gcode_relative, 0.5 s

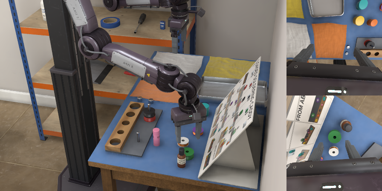R 511 -279 867, 0 0 -100, -80 -61 0, 60. L 360 107 1023, 0 0 -100, 0 -100 0, 110. Base. Camera 809 -1360 1755, -33 78 -54, 93 37 -4

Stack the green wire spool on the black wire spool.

T1 G91 G1 X-0.3 Y-0.5 Z-23.2
